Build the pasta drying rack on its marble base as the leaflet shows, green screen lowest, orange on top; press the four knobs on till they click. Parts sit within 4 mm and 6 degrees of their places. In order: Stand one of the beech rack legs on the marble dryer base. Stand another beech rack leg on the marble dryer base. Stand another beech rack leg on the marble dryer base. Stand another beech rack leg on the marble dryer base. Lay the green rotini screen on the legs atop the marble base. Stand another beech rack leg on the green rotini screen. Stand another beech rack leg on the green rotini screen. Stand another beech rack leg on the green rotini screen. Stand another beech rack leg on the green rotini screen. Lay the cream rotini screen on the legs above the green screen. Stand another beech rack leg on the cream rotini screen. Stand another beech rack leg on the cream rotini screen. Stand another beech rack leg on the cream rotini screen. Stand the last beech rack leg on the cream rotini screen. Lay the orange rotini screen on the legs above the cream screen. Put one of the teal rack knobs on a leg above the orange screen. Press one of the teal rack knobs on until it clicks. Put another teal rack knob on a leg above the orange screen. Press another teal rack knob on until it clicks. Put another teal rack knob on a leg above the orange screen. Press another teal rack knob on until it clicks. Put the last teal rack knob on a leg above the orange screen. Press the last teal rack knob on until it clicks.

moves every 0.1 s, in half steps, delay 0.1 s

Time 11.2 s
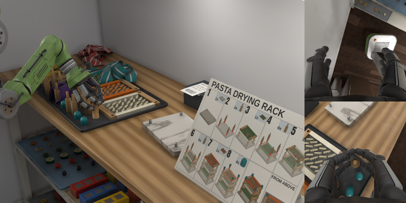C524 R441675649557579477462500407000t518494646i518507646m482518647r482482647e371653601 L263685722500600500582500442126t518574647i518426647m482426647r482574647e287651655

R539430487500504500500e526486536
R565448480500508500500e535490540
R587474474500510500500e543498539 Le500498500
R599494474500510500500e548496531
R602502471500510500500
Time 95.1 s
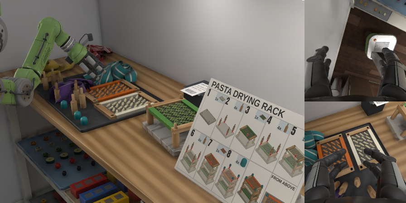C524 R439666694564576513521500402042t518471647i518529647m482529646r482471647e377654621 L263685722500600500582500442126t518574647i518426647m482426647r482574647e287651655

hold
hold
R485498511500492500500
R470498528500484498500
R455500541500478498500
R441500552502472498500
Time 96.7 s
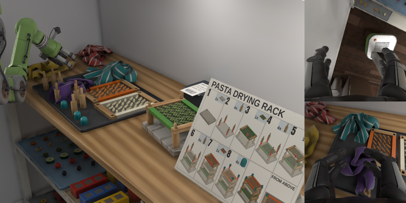C524 R396667736541572555581499441042t518471647i518529647m482529646r482471647e369654631 L263685722500600500582500442126t518574647i518426647m482426647r482574647e287651655

R464526530502480500500
R485528511
R496518500502496502500
hold
hold
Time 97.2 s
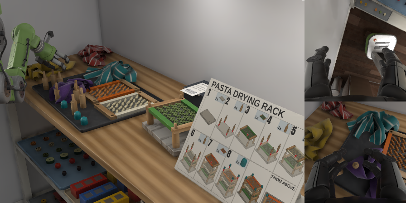C524 R390673741536572559586500449042t518471647i518529647m482529646r482471647e368656631 L263686722500600500582500442126t518574647i518426647m482426647r482574647e287651655

hold
R500500498
hold
hold
hold
R500520496t500505500i500495500m500496500r500505500
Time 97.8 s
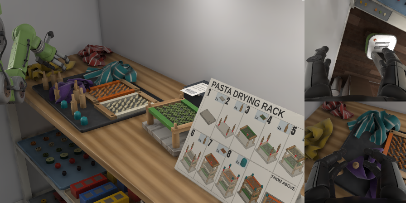C524 R390673741535572560586500449042t518471647i518529647m482529646r482471647e368656631 L263686722500600500582500442126t518574647i518426647m482426647r482574647e287651655

R500540496
R500550496t500505500i500495500m500496500r500505500
R500548496t500505500i500495500m500496500r500505500
R500536498t500505500i500495500m500496500r500505500
R500520498t500505500i500495500m500496500r500505500
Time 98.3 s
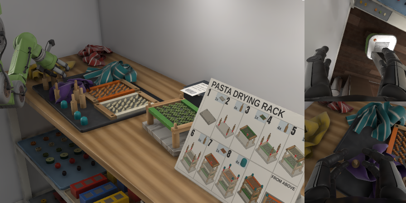C524 R390685740535572559586500449026t518479647i518522647m482523646r482478647e368660629 L263686722500600500582500442126t518574647i518426647m482426647r482574647e287651655

Rt500505500i500495500m500496500r500505500
Rt500505500i500495500m500496500r500505500
Rt500505500i500495500m500496500r500505500
Rt500505500i500495500m500501500r500501500
Rt500505500i500495500m500501500
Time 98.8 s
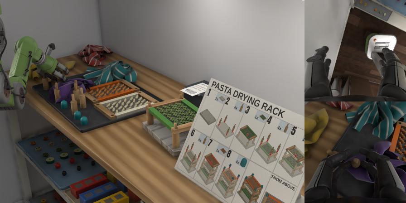C524 R390686740535572560586500449011t518487647i518514647m482520647r482483647e368660628 L263686722500600500582500442126t518574647i518426647m482426647r482574647e287651655

Rt500505500i500495500r500500499
Rt500505500i500495500
Rt500505500i500495500m500499500
Rt500504500i500495500
Rt500501499i500498499m500497499r500502499
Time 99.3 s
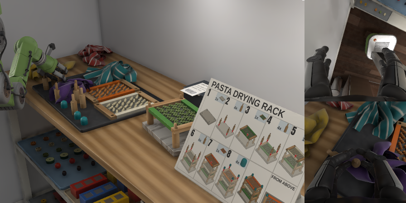C524 R390686740535572560586500449000t518494647i518508647m482521647r482482646e368660628 L263686722500600500582500442126t518574647i518426647m482426647r482574647e287651655

Rt500504498i500493497m500492498r500507498
Rt500503498i500496497m500494498r500505499
R500486498i500496498
R500464498
R500440496
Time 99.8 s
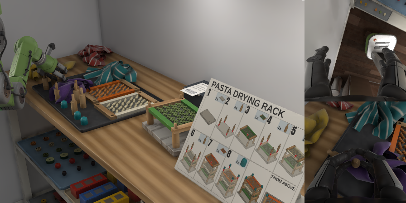C524 R390684740535572560586500449000t518495646i518507646m482519646r482483647e368659629 L263686722500600500582500442126t518574647i518426647m482426647r482574647e287651655

R500422496m500496499
R502414496500502500500
R508410493500504500500
R523422479500508500500
R545440457500518500500
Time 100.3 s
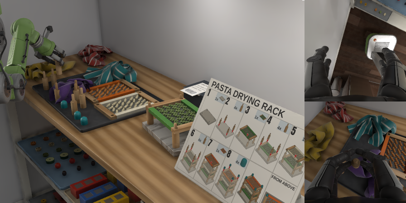C524 R391662739537572559585500447000t518495646i518507646m482519646r482483647e369652633 L263686722500600500582500442126t518574647i518426647m482426647r482574647e287651655

R564462440498526500500
R576482431498530500500
R582494429500530500500
R582496429500532500500
R579498427498532498500t500502499i500497499
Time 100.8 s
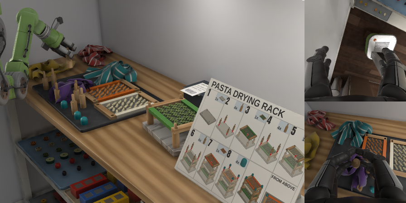C524 R410655723549572549570501429000t518495646i518507646m482519646r482483647e372652627 L263685722500600500582500442126t518574647i518426647m482426647r482574647e287650655

R579500427498532498500
R581500427500534500500
R581498427500534500500
R579498427498532500500
R581498427498532498500
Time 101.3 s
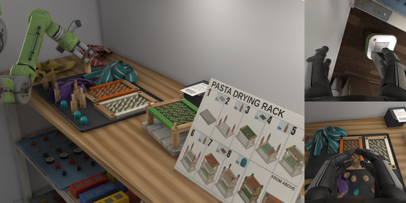C524 R435654701562572531544501410000t518494646i518508646m482519646r482483647e376652621 L263685722500600500582500442126t518574647i518426647m482426647r482574647e287651655

R581498427500532498500i500496498
R579498425500532500500
R579498427498532500500
R579496427498532498500
R579496427500534498500
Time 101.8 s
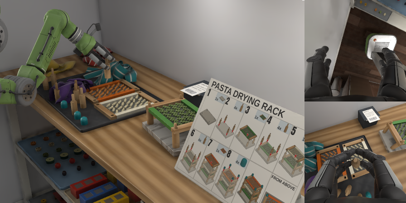C524 R457654681568572511516500401000t518494646i518507646m482519646r482483647e382651619 L263685722500600500582500442126t518574647i518426647m482426647r482574647e287651655

R579496427500532500500i500497499
R579498427500532500500
R577498427500532498500
R577498427498532498500
R579496427498532498500
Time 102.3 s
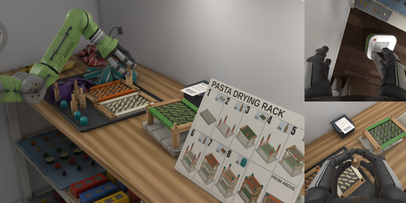C524 R479653661568572490486500401000t518494646i518507646m482519646r482483647e391649620 L263685722500600500582500442126t518574647i518426647m482426647r482574647e287651655

R579496427500532500500
R579496427500530500500
R579496427500530498500
R577496427500532498500
R577496427500532498500
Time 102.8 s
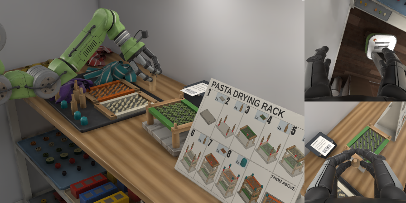C524 R499653643563572472460500408000t518494646i518507646m482519646r482483647e406644622 L263685722500600500582500442126t518574647i518426647m482426647r482574647e287651655

R580496429500532498500
R580496429500530498500
R580496429500530498500
R579494427500530498500
R579494427500530498500
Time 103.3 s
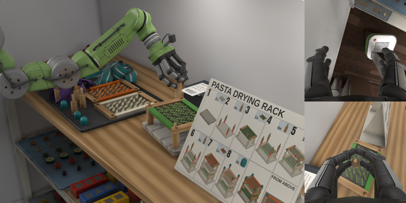C524 R521652623552572454434499425000t518494646i518507646m482519646r482483647e425633621 L263685722500600500582500442126t518574647i518426647m482426647r482574647e287651655

R576500431500530498500
R572508435500528498500
R555516448502520498500
R530524470502512498500
R511524489
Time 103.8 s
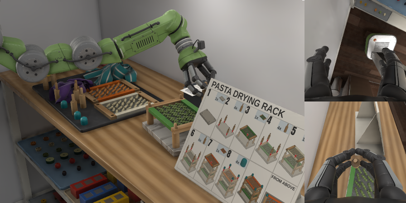C524 R539655606539572443418499443000t518494646i518507646m482519646r482483647e442619619 L263685722500600500582500442126t518574647i518426647m482426647r482574647e287651655

R502512498
hold
hold
hold
hold
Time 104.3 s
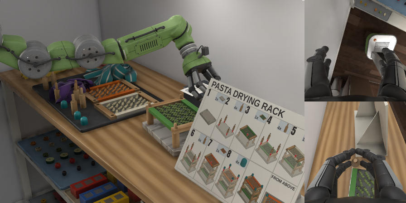C524 R540658605539572443417500444000t518494646i518507646m482519646r482483647e442620619 L263685722500600500582500442126t518574647i518426647m482426647r482574647e287651655

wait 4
R494496502
hold
R494496500
hold
hold
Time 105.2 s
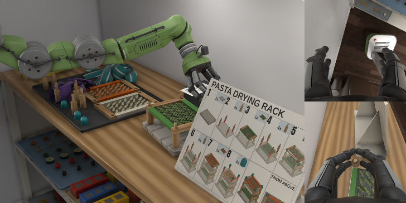C524 R539657606539572443417500444000t518494646i518507646m482519646r482483647e442621619 L263685722500600500582500442126t518574647i518426647m482426647r482574647e287651655

R496500498500500496500
R494504498500500494500
R496506498
R496508498
R496514498
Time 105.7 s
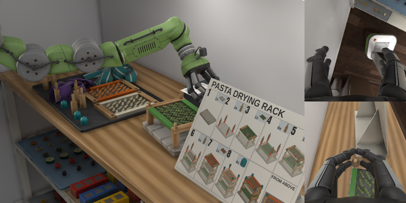C524 R539659606541571443417502444000t518494646i518507646m482519646r482483647e440624619 L263685722500600500582500442126t518574647i518426647m482426647r482574647e287650655

R498518500
R498518500
R496516498
R496510498
hold
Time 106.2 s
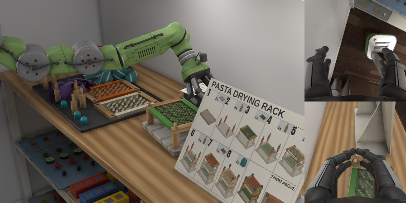C524 R539664606541571443417502444000t518494646i518507646m482519646r482483647e440626619 L263685722500600500582500442126t518574647i518426647m482426647r482574647e287651655

hold
hold
R496498500500498500500t500496500i500502499m500499499r500501499
R496498500500496500500t500485501i500513501m500505500r500494500
R498494498t500478500i500520500m500509500r500489500
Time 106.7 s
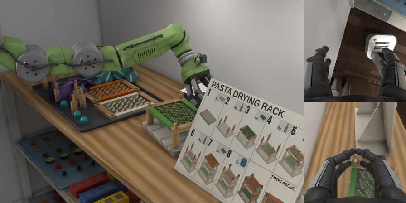C524 R539664606541571443418502443006t518489646i518511646m482520646r482481646e440626618 L263685722500600500582500442126t518574647i518426647m482426647r482574647e287651655

R498474498500498498500t500482500i500518501m500509501r500489500
R496448500i500511500r500493500
R494424500
R490408507m500501500
R466426528500494502500i500501500
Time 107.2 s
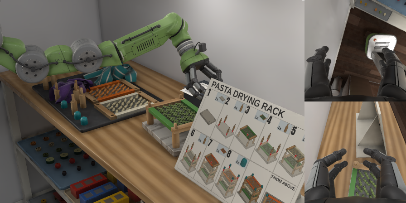C524 R539649606543571444419503442041t518471646i518528647m482529647r482471647e440621619 L263685722500600500582500442126t518574647i518426647m482426647r482574647e287651655

R439456552500488502500
R424486565500484502500
R420504569500484502500
R418516571500484502500
R418518571500484502500
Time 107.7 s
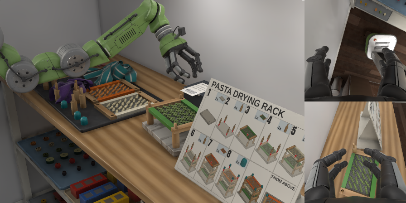C524 R518646626551572452430502429042t518471646i518529647m482529647r482471647e424631623 L263685722500600500582500442126t518574647i518426647m482426647r482574647e287651655

R418516571500484504500
R418516571502484504500
R418516571502484504500
R418516571500484504500
R420516571500482502500
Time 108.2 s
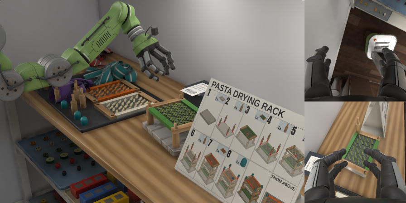C524 R496650646557573462442502418042t518471646i518529647m482529647r482471647e408638627 L263685722500600500582500442126t518574647i518426647m482426647r482574647e287651655

R420518571500482502500
R418518571500482504500
R419518573500482504500
R420516571500482502500
R420516571500482502500
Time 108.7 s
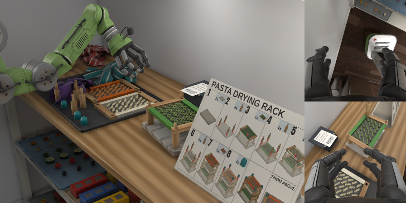C524 R477654664561574471456501410042t518471646i518529647m482529647r482471647e395643629 L263685722500600500582500442126t518574647i518426647m482426647r482574647e287651655

R420516571500482504500
R420518571500482504500
R420516571500482502500
R420516571502480502500
R422516569502480504500
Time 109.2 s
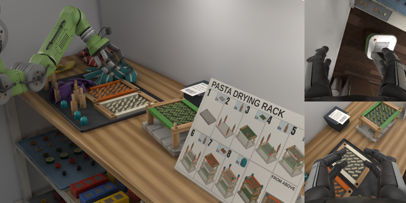C524 R453659686564575484474501403042t518471646i518529647m482529647r482471647e385644632 L263685722500600500582500442126t518574647i518426647m482426647r482574647e287651655

R422516569500482504500
R422514569500482502500
R422514569500482502500
R422514569502482504500
R422516569502480504500
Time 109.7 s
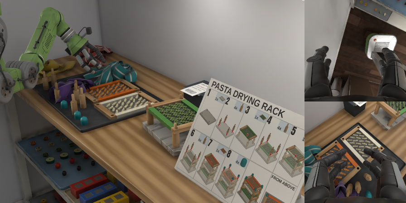C524 R433662704565576493489500401042t518471646i518529647m482529647r482471647e378644638 L263685722500600500582500442126t518574647i518426647m482426647r482574647e287651655

R422516569500480502500
R424512569500480502500
R424514567502480504500
R422514567502482504500
R422514569500482502500
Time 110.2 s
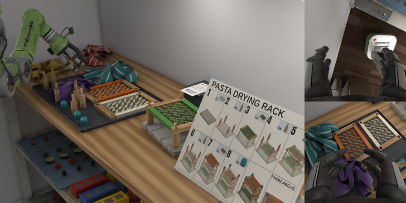C524 R412667724563577504507500400042t518471646i518529647m482529647r482471647e370642648 L263685722500600500582500442126t518574647i518426647m482426647r482574647e287651655

R424514569500480502500
R424514569502480502500
R424512569502480502500
R428512565502480504500
R434512560502482504500
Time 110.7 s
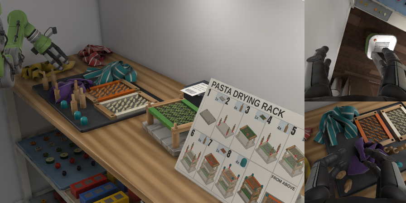C524 R390671744561578514524499403042t518471646i518529647m482529647r482471647e361637659 L263686722500600500582500442126t518574647i518426647m482426647r482574647e287651655

R447508548502486502500
R464504530502490502500
R485502513
R496500502
R502498498
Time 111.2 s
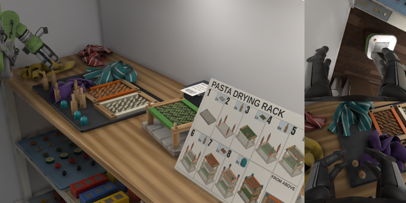C524 R382673752559579519531500405042t518471646i518529647m482529647r482471647e357634664 L263685722500600500582500442126t518574647i518426647m482426647r482574647e287651655

hold
hold
hold
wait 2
R504498496
R506500494
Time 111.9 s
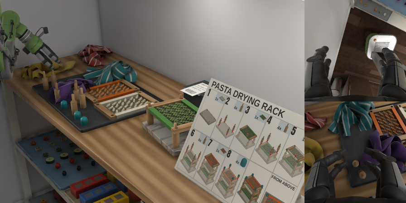C524 R382673752559579519531500405042t518471646i518529647m482529647r482471647e358634664 L263686722500600500582500442126t518574647i518426647m482426647r482574647e287650655

hold
hold
hold
R498518498t500501500i500499500m500498500r500501500
R498540498t500505500i500495500m500494500r500505500
R498550498
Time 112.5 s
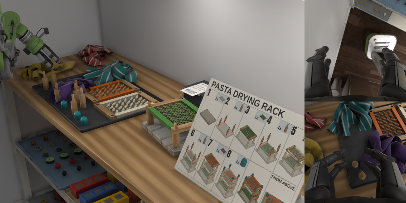C524 R382676751559579519531500405041t518472646i518528647m482528647r482471647e358636663 L263686722500600500582500442126t518574647i518426647m482426647r482574647e287651655

R498548498t500505500i500495500m500494500r500505500
R500536498t500505500i500495500m500494500r500505500
R500520498t500505500i500495500m500494500r500505500
Rt500505500i500495500m500494500r500505500
R500500496t500505500i500495500m500494500r500505500
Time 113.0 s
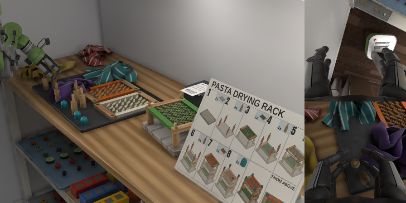C524 R382686752559579519531500405024t518480646i518520647m482519647r482479646e357639663 L263686722500600500582500442126t518574647i518426647m482426647r482574647e287650655

Rt500505500i500495500m500497500r500502500
Rt500505500i500495500m500499499r500500499
Rt500505500i500495500r500500499
Rt500505500i500495500
Rt500505500i500495500r500500501
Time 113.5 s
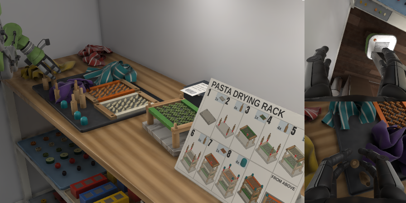C524 R382686752559579519531500405007t518489646i518513647m482518647r482479646e358639663 L263686722500600500582500442126t518574647i518426647m482426647r482574647e287650655

Rt500505500i500495500r500499500
Rt500505500i500495500
Rt500504500i500495500
Rt500501499i500497498m500496499r500505499
Rt500504497i500492496m500491497r500510497
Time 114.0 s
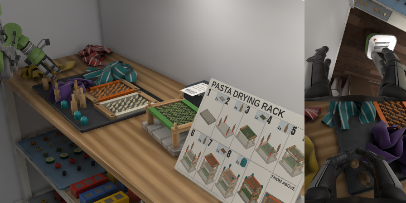C524 R382686752559579519531500405000t518494647i518508647m482517647r482478647e358639663 L263686722500600500582500442126t518574647i518426647m482426647r482574647e287650655

R504480494t500502498i500496497m500495498r500506498
R511460489r500505499
R534454474
R559460454i500497499
R577470443
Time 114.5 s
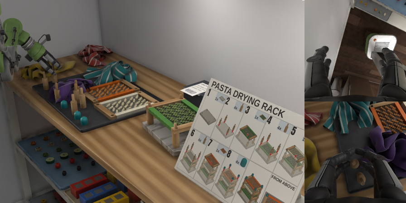C524 R389677746558579520532501405000t518494646i518507646m482516646r482480647e361641658 L263686722500600500582500442126t518574647i518426647m482426647r482574647e287650655

R584478438
R586484436498500500500
R584484436
R584482436500500498500
R584482436500500498500
